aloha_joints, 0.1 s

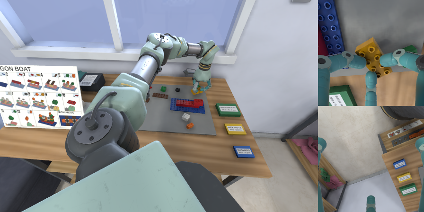R joints 113 35 -79 105 -116 136 114, 426 -153 314, 0 0 -100, 0 100 0, 142, tips 0 -82 147, 71 41 147, -71 41 147. L joints 97 50 -114 60 -103 90 60, 575 469 49, 0 0 -100, 19 98 0, 23, tips 0 24 133, 14 -9 133, -15 -9 132. Torso joints 265. Base. Head 59 46. Camera 68 71 542, 35 60 -72, 86 -51 0
[1.693, 0.864, -1.995, 1.048, -1.797, 1.578, 1.048, 0.16, 0.000, 0.024, 0.133, 0.014, -0.009, 0.133, -0.015, -0.009, 0.132, 1.971, 0.609, -1.385, 1.833, -2.026, 2.380, 1.996, 1.00, 0.000, -0.082, 0.147, 0.071, 0.041, 0.147, -0.071, 0.041, 0.147, 0.265, 0.000, 0.000, 0.000, 1.035, 0.802]

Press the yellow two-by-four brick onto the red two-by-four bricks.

[1.790, 0.937, -2.018, 1.223, -1.838, 1.628, 1.032, 0.05, 0.000, 0.019, 0.130, 0.008, -0.005, 0.128, -0.010, -0.006, 0.129, 1.971, 0.609, -1.385, 1.834, -2.026, 2.380, 1.997, 1.00, 0.000, -0.082, 0.147, 0.071, 0.041, 0.147, -0.071, 0.041, 0.147, 0.265, 0.000, 0.000, 0.000, 1.035, 0.802]
